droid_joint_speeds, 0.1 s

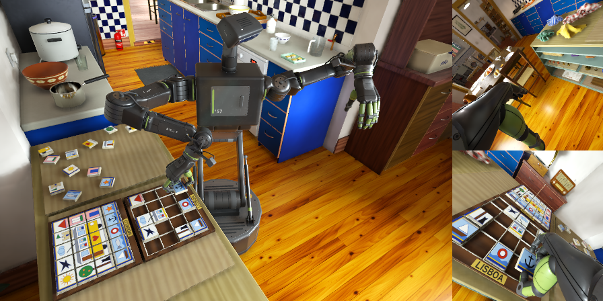R joints 104 37 -113 122 73 -104 149, 412 -212 59, -1 -1 -100, 41 -91 0, 27, tips 17 19 107, 17 76 108, 7 45 63, -10 42 56, -22 42 51. L joints 51 109 -15 115 107 -82 19, 326 431 311, 0 0 -100, -100 0 0, 96, tips 15 12 123, 21 -106 124, 4 -106 125, -13 -107 122, -28 -104 102. Torso joints 329. Base. Camera 1125 -138 813, -77 10 -62, 10 99 4

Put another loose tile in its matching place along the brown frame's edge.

[-0.15, -0.02, -0.09, -0.05, -0.17, 0.09, 0.05, 0.88, 0.000, 0.000, 0.000, 0.000, 0.000, 0.000, 0.000, 0.000, 0.000, 0.000, 0.000, 0.000, 0.000, 0.000, 0.000, 0.06, 0.02, -0.10, 0.04, -0.01, 0.05, 0.00, 0.00, 0.000, 0.000, 0.000, 0.000, 0.000, 0.000, 0.000, 0.000, 0.000, 0.000, 0.000, 0.000, 0.000, 0.000, 0.000, 0.016, 0.000, 0.000, 0.00]
